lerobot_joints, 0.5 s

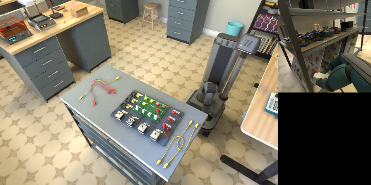R joints -18 41 4 133 -137 58 -122, 489 69 330, 72 33 -61, 42 -91 0, 5, tips 13 29 104, 12 55 106, 5 37 52. Torso joints 44. Base. Camera 1334 232 1758, -51 -45 -73, -62 79 -5
{"j1.pos": -18.1, "j2.pos": 40.8, "j3.pos": 4.0, "j4.pos": 133.3, "j5.pos": -136.7, "j6.pos": 58.0, "j7.pos": -122.0, "grip.pos": 6, "thumb_x.pos": 13.2, "thumb_y.pos": 28.7, "thumb_z.pos": 104.2, "index_x.pos": 12.5, "index_y.pos": 54.7, "index_z.pos": 105.7, "middle_x.pos": 5.3, "middle_y.pos": 37.5, "middle_z.pos": 52.2, "t1.pos": 43.6, "forward.pos": 0.0, "left.pos": 0.0, "turn_left.pos": 0.0}

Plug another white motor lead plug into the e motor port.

{"j1.pos": -18.0, "j2.pos": 39.2, "j3.pos": 4.0, "j4.pos": 133.9, "j5.pos": -136.3, "j6.pos": 57.3, "j7.pos": -122.7, "grip.pos": 0, "thumb_x.pos": 13.6, "thumb_y.pos": 36.8, "thumb_z.pos": 101.8, "index_x.pos": 13.6, "index_y.pos": 45.6, "index_z.pos": 103.4, "middle_x.pos": 5.3, "middle_y.pos": 37.5, "middle_z.pos": 52.2, "t1.pos": 92.0, "forward.pos": 0.0, "left.pos": 0.2, "turn_left.pos": 0.0}
